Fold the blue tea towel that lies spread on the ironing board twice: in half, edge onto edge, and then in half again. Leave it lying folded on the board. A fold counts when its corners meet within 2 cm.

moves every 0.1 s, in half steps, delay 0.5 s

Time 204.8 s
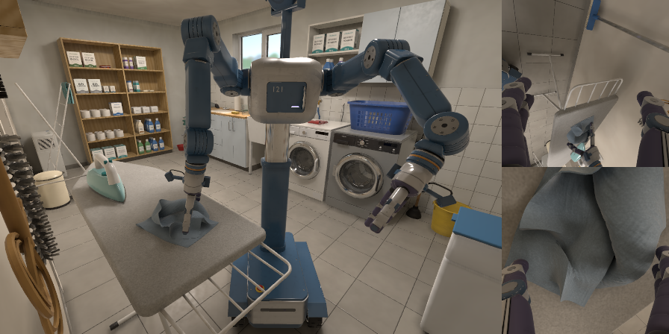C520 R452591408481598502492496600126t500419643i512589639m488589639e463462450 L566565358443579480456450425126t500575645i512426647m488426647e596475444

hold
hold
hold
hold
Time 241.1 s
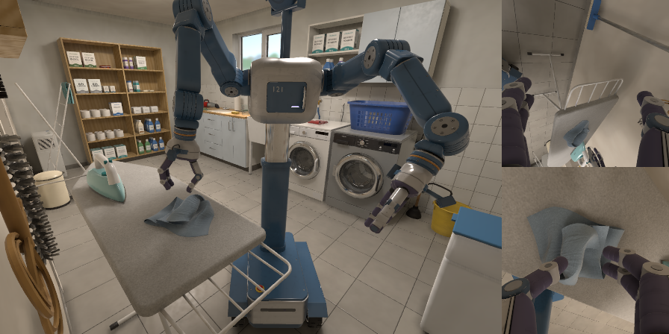C520 R446566408480598500403481512043t500469645i512529647m488529646e455443464 L566565358443579480456450425126t500575645i512426647m488426647e596475444

R485508511491536499500
R485508511491534499500
R484510513493534500500
R484510513493534500500
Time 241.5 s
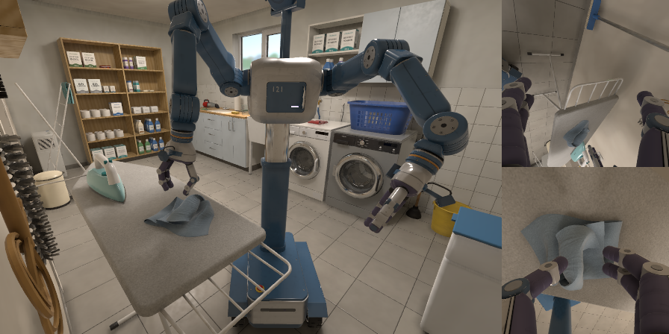C520 R443568409482598499409483537043t500469645i512529647m488529646e451445464 L565565358443579480456450425126t500575645i512426647m488426647e596475444

R487510513493536500500
R487510513493536500500
R488510511494536501500
R488512511494534501500
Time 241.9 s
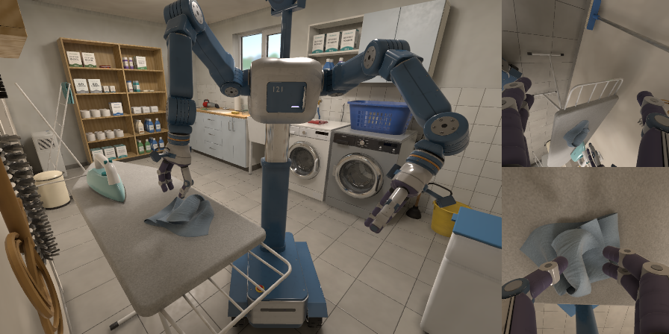C520 R441570410483598498420487559043t500469645i512529647m488529646e448446465 L565565358443579480456450425126t500575645i512426647m488426647e596475444

R488512511494534501500
R488512511493536503500
R489512512493536503500
R489514512493536503500
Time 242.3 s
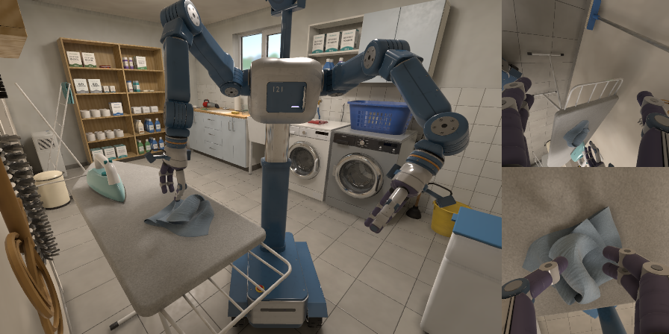C520 R439573411483598498438491578043t500469645i512529647m488529646e445448465 L566565358443579480456450425126t500575645i512426647m488426647e596475444

R489512512494536501500
R488512511494536501500
R488512511494534501500
R489512512496532502500
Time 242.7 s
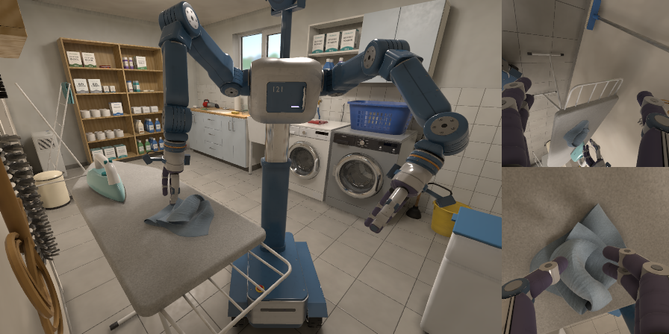C520 R437576411482598498459494591043t500469645i512529647m488529646e445450463 L566565358443579480456450425126t500575645i512426647m488426647e596475444

R493506510496522502500
hold
R496498509
hold
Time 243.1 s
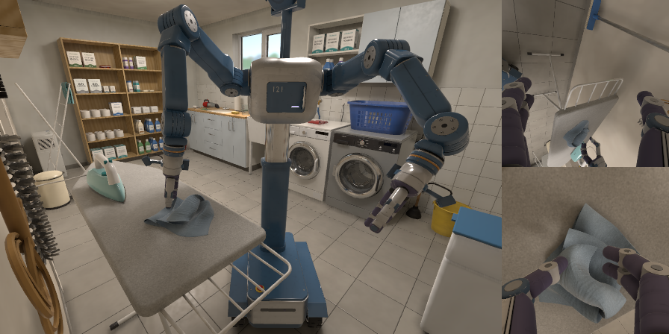C520 R436579411481598499483498599043t500469645i512529647m488529646e444453462 L566565358443579480456450425126t500575645i512426647m488426647e596475444

Rt500509500i500507500m500507500
Rt500511502
Rt500511501
Rt500512500
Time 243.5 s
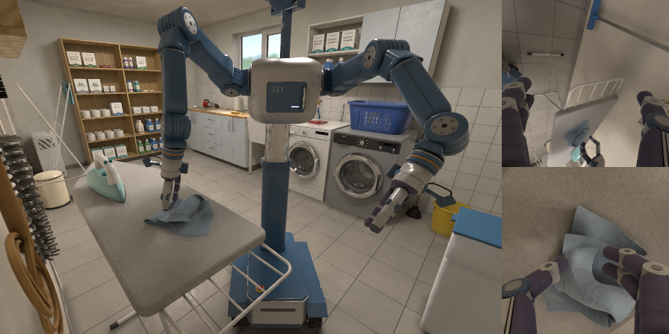C520 R435580411481598499492500600043t500469645i512529647m488529646e444454462 L566565358443579480456450425126t500575645i512426647m488426647e596475444

Rt500512499i500501500
hold
hold
hold
hold
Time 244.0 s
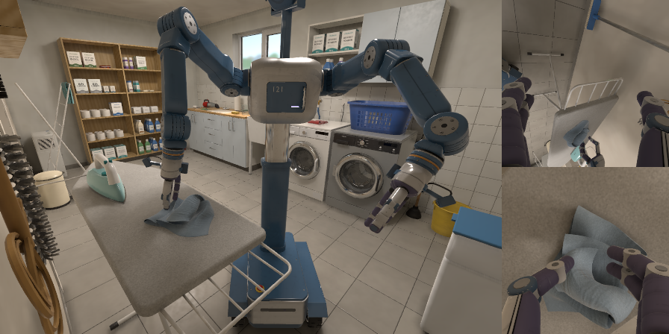C520 R435580412481598499492500600038t500480647i512536647m488535646e444454462 L566565358443579480456450425126t500575645i512426647m488426647e596475444

hold
R499512509
R500528507500500500500
R500536507498500499500
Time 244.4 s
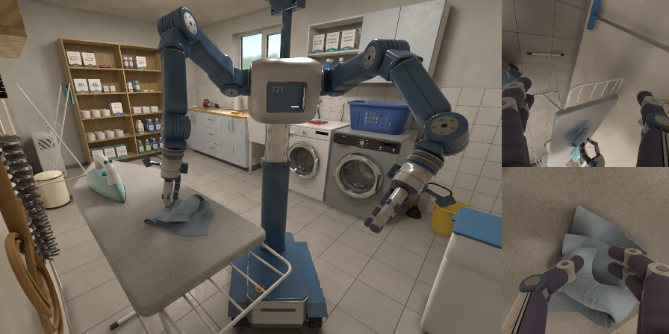C520 R435580412481598499492500600028t500491646i512536647m488536646e444454462 L566565358443579480456450425126t500575645i512426647m488426647e596475444

R498530506
R499526509
R499522512498500499500
R499518512
R498518511
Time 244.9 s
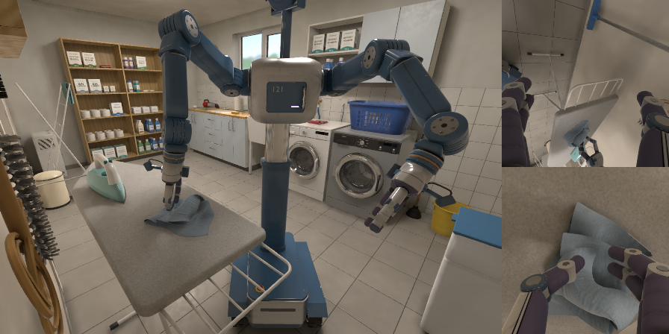C520 R436585411481598498492500600028t500491646i512536647m488536646e445457459 L566565358443579480456450425126t500575645i512426647m488426647e596475444

hold
hold
hold
R497500512
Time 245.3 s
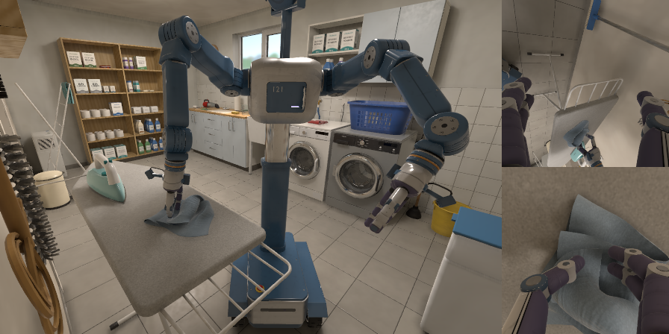C520 R436590411483598498492501600028t500491646i512536647m488536646e445461457 L566565358443579480456450425126t500575645i512426647m488426647e596475444

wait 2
R494494515492500497500
R494490520483500493500
R494490523478498490500
R496490524478498490500
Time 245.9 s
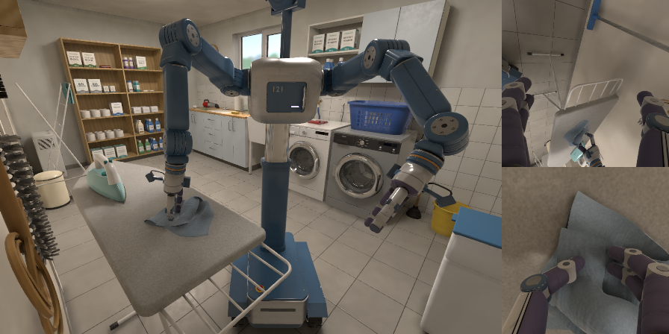C520 R436592411483598497492501600028t500491646i512536647m488535646e446462456 L566565358443579480456450425126t500575645i512426647m488426647e596475444

R496494524478498490500
R500496522478500490500
R503498521485500494500
hold
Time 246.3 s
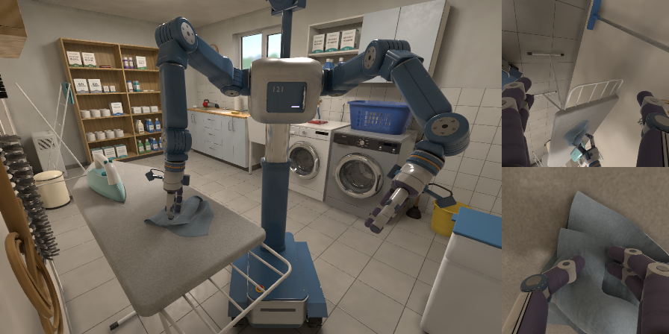C520 R436591412487599488491511599028t500491646i512536647m488535646e439460461 L566565358443579480456450425126t500575645i512426647m488426647e596475444

hold
hold
hold
R502504516
